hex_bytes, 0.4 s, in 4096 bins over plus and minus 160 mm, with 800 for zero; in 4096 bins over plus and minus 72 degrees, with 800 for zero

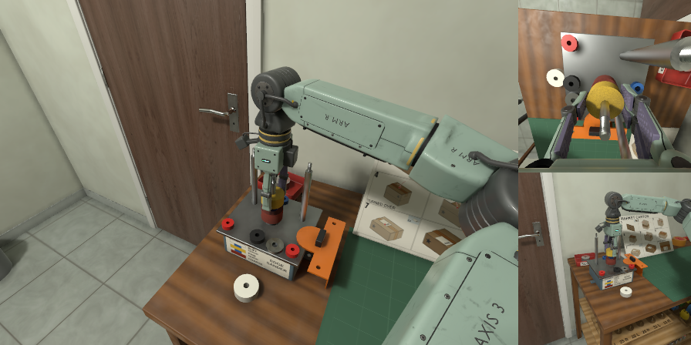R 31 380 441, 0 100 0, 41 0 91, 52. Base. Head 22 35. Camera 545, 0 58 81, 100 0 0

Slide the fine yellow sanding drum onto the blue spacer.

7FB7F88588008008009DD800800800800800
